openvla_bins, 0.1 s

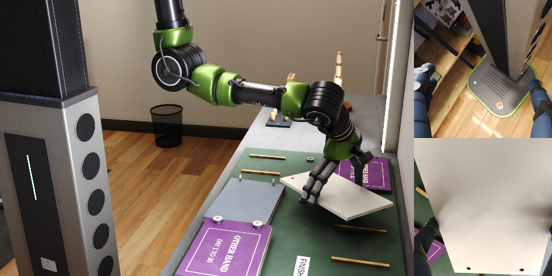R 302 122 1090, 1 92 38, -85 22 -49, 126, tips 0 -70 145, 12 93 135, -12 93 135. L -402 106 1390, 43 86 -29, -90 43 -5, 126, tips 0 75 145, 12 -74 147, -12 -74 147. Base. Camera 612, -4 -93 -37

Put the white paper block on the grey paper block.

128 128 128 128 128 128 255 128 128 128 128 128 128 128 128 128 128 128 128 128 128 128 255 128 128 128 128 128 128 128 128 128 140 137 122
